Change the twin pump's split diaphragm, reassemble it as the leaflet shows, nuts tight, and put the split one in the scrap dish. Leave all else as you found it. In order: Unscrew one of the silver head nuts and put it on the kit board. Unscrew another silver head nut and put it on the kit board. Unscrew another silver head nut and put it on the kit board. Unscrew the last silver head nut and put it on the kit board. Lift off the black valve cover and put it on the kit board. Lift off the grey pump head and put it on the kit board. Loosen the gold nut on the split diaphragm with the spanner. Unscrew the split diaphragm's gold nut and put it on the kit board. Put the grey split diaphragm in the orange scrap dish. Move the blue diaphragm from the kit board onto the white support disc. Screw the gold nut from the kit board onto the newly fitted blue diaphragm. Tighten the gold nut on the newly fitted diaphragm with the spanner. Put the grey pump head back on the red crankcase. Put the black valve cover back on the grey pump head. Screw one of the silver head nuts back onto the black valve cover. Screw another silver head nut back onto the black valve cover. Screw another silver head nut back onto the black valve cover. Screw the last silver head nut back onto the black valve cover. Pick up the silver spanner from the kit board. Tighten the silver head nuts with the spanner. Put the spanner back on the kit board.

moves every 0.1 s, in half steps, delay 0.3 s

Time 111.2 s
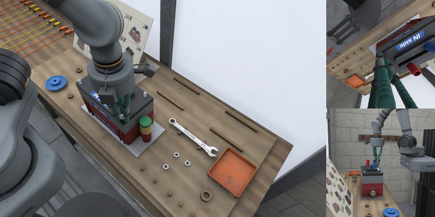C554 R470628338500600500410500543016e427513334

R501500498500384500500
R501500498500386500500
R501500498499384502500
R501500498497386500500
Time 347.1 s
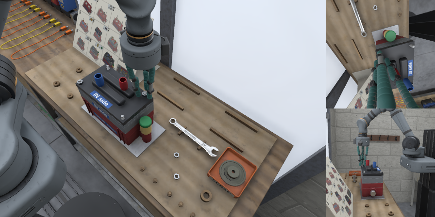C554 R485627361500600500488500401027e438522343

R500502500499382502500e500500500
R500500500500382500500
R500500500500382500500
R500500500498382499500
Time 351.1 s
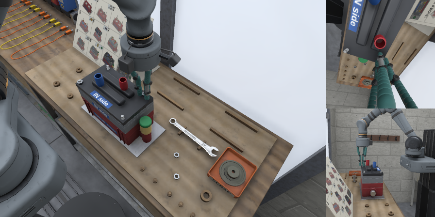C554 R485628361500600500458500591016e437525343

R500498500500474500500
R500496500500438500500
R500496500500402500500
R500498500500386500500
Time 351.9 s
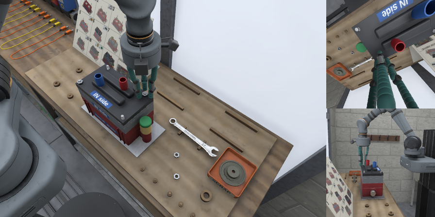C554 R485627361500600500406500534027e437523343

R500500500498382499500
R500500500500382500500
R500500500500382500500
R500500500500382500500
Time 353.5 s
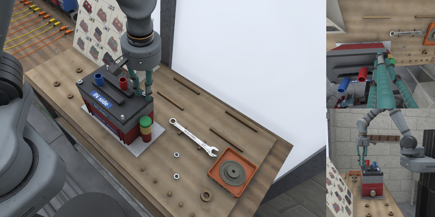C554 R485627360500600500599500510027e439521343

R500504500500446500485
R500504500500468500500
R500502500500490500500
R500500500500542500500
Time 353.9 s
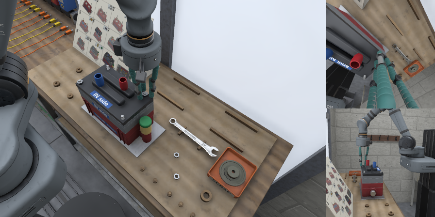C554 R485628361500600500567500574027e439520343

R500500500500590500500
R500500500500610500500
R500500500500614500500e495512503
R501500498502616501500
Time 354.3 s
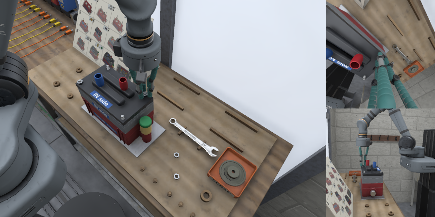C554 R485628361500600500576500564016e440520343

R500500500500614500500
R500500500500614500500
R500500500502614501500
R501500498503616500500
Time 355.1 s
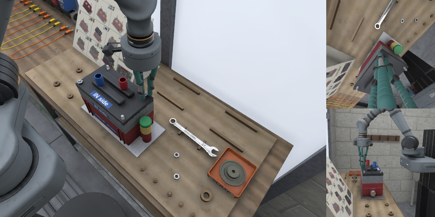C554 R485628361500600500550500414016e439522344

R501500498502616501500
R501500498503614500500e493508496
R500500500500616500500
R500500500500614500500
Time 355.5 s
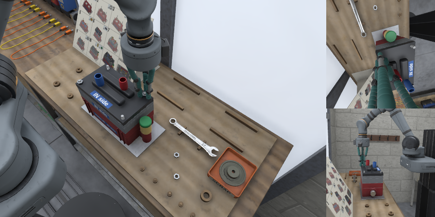C554 R485628361500600500467500406016e438522344

R500500500500614500500
R500500500500612500500
R500500500500614500500
R500500500500616500500
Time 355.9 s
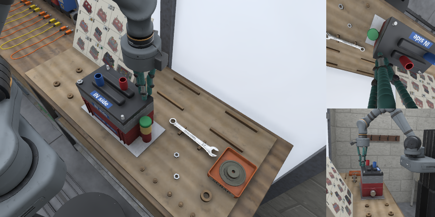C554 R485628361500600500406500466016e438524343

R500500500500614500500
R500500500502612501500
R500500500502606501500
R500500500500568500500
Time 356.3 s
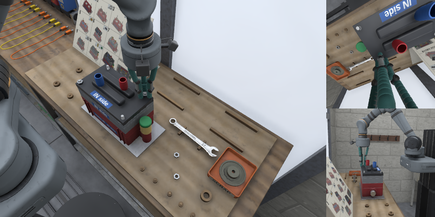C554 R485628361500600500413500550016e437524343

hold
hold
R500500500500500500500
R500500500500498500511
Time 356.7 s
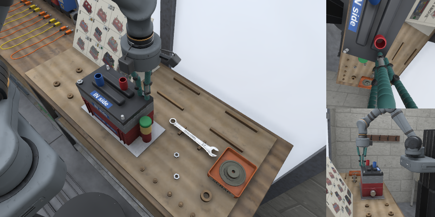C554 R485628361500600500458500591016e437524343

R500498500500490500500
R500498500500476500500
R500496500500440500500e497502500
R501496498500404500500
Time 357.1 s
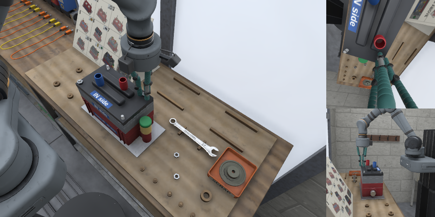C554 R485628361500600500457500590020e437524343

R500498500500390500500
R500500500500386500500
R500500500498386499500
R500500500498386499500
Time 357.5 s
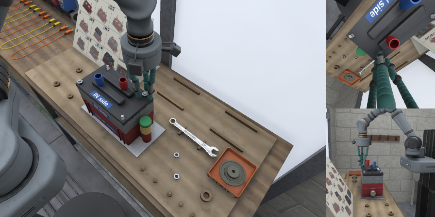C554 R485628360500600500417500555027e437524343

R500500500500386500500
R500500500500388500500e500504500
R500500500500388500500
R498500499500388500500
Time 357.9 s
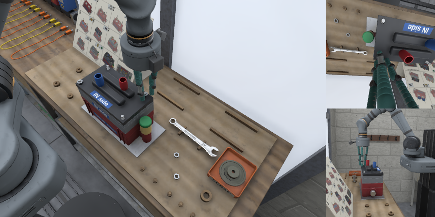C554 R485628361500600500404500472027e437523343

R500500500500386500500
R500500500500386500500
R500500500498386499500
R500500500498388499500
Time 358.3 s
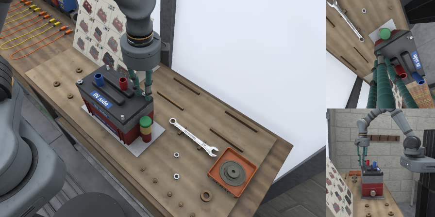C554 R485628361500600500458500409027e437523343

R500500500499386502500
R503500500499386502500
R500500500500386500500
R498500499500394500500e496504499
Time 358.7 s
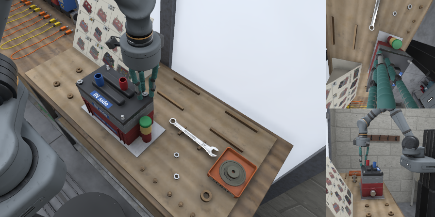C554 R485628361500600500542500409027e438522343

R500502500500418500500
R499504502500446500473
R502504501500468500500
R501502498500490500500
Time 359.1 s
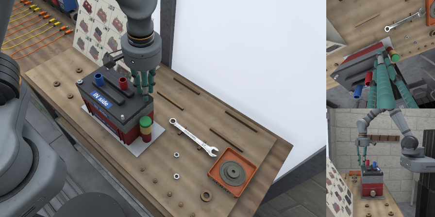C554 R485628360500600500595500469027e438521343

R498502499500538500500
R500500500500584500500
R500500500500604500500
R500500500500608500500
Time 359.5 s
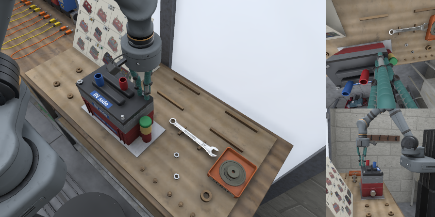C554 R485628361500600500599500484017e439522343

R501500498500608500500
R501500498500608500500
R501500498500606500500
R500500500502608501500
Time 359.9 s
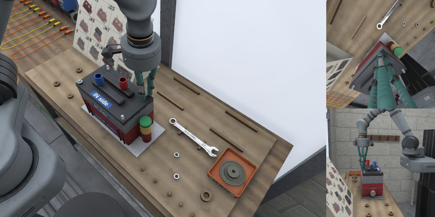C554 R485628361500600500559500419016e438522344

R500500500502608501500
R500500500500606500500
R500500500500606500500
R500500500501606498500
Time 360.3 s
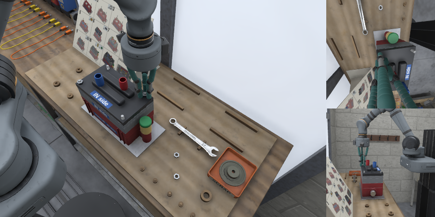C554 R485628361500600500481500402016e438523344

R500500500501606498500
R500500500500604500500e494508500
R500500500500582500500
R500500500500558500500
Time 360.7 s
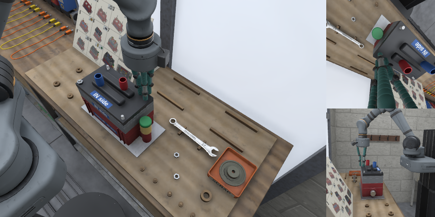C554 R485628361500600500415500447016e438523344

R500500500500548500500
R500500500500546500500
R500500500500548500500
R500500500500544500500
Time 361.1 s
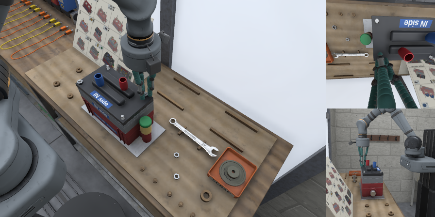C554 R485628361500600500400500500016e437524344

R500500500500528500500
hold
hold
R500498500501504498513
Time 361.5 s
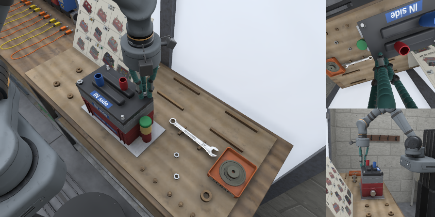C554 R485628361500600499405500531016e437524344

hold
hold
R500498500
hold
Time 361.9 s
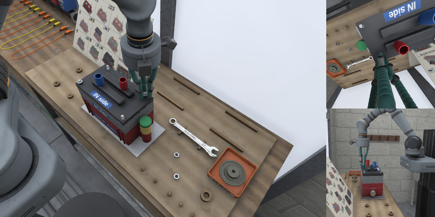C554 R485628361500600500406500533018e437524343

hold
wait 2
R500482500
R501462498500496500500
R505460494500478500500
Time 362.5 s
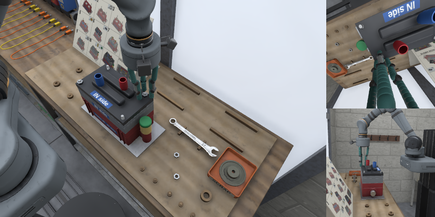C554 R485628361501600500406500534029e437524343

R512470486499454502500
R525484471499424502500
R536498457499404502500
R543516445500394500500
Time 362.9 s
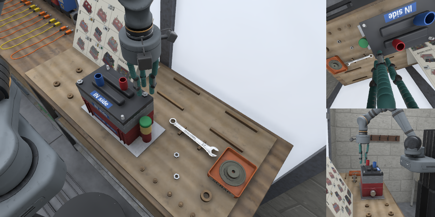C554 R485622360501600500404501527029e435522342

R549530439500390500500
R553542437500390500500e554524481
R556552437498390499500
R550564437498392499500
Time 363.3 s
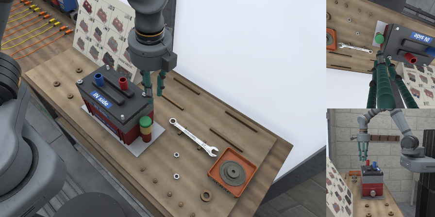C554 R493621351500600500408500461029e441521339

R546574442498396499500
R541584451498402499500
R534590458498408499500
R524588470500426497500
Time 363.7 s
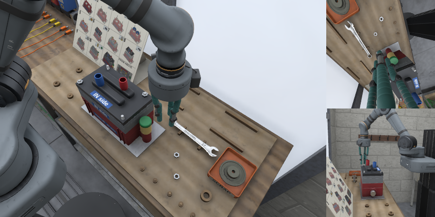C554 R504633337499600500467500406029e454527334

R516580482500448497500
R507562492498472499500
R503540500
R500520500
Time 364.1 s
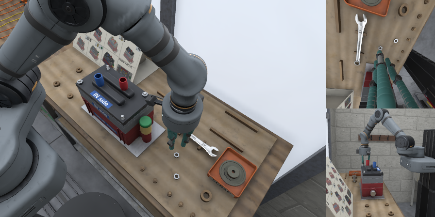C554 R511652328499600500532500405029e469537330

R500506500501500498500
hold
hold
hold
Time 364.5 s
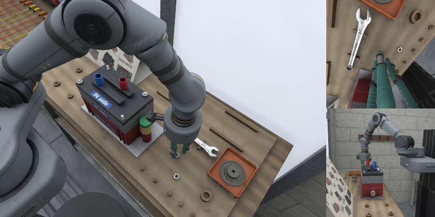C554 R512662327500600500544500410029e474543329

hold
hold
R500516500500502500500
R500532500500504500500
R501536498500504500500
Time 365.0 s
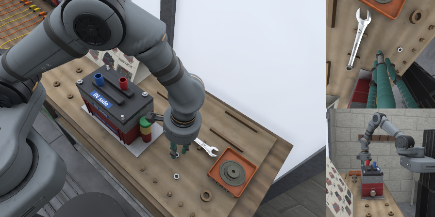C554 R512662327500600500544500410029e474543329

R500528500
R500516500
hold
hold
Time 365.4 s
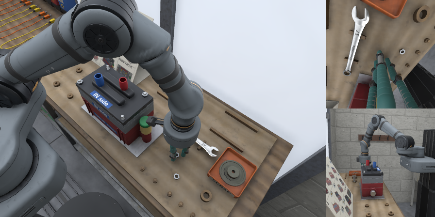C554 R512668327500600500542500409029e476546329

R500500500500500500471
hold
hold
hold
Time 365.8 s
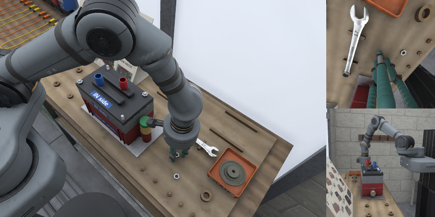C554 R512669327500600500542500409029e477548329

hold
hold
hold
hold
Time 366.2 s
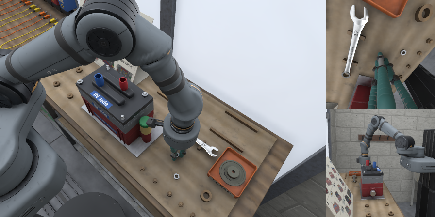C554 R512669327500600500541500409016e477548329

hold
hold
R500480500
R500458500
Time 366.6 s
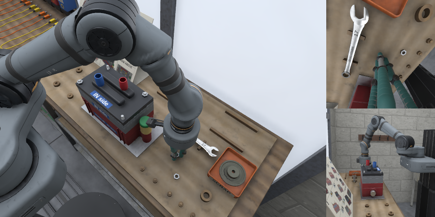C554 R512669327500600500541500409015e477548329

R497432500500498500500e467460501
R495414503500492500500e456450504
R487404512499474502500e453444511
R479404521499456502500
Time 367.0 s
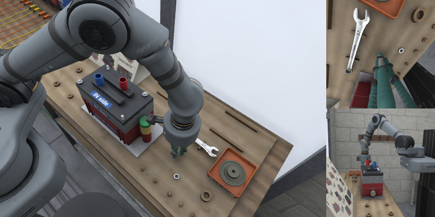C554 R512663327500600500542500409015e475545329

R471410530499446502500
R463414539499444502500
R455420548500440503500
R449426551500438503500
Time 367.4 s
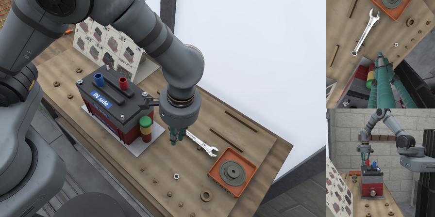C554 R509642330501600500562499421015e464532331

R445434556499438502500
R440442562499438502500
R437448565500436503500
R435452565500436503500
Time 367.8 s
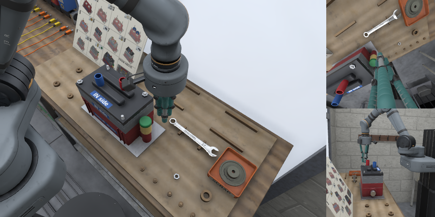C554 R499625340501600500590499456015e449522335

R433460567500436503500
R432464571499434502500
R431470572500432500500
R431476572502432501500
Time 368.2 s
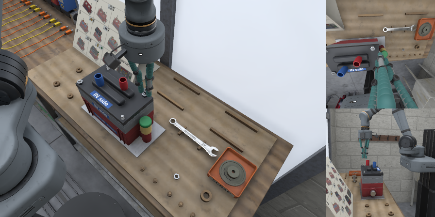C554 R486613355500600500600500503015e435517339

R428482573502428501500
R431490572500426500500e466506515
R431502572500422500500e472508520
R429512571500416503500e477506523
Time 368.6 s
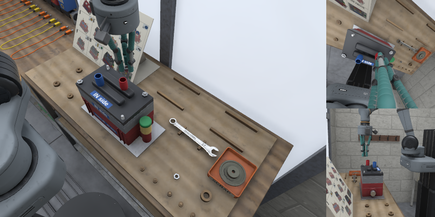C554 R470607371500600500585500553015e423514341

R443528559502418501500
R459540544502430501500
R478540526502458501500
R491532511
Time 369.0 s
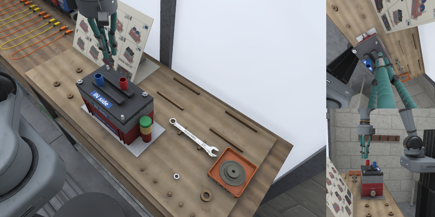C554 R455608386500600499538501593015e417516346

R499518502
hold
hold
hold
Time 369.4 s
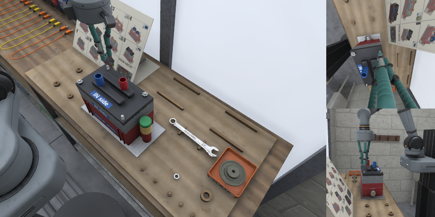C554 R451616391500600499513501599015e416517350

hold
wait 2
R500516500
R500530500
R500532500
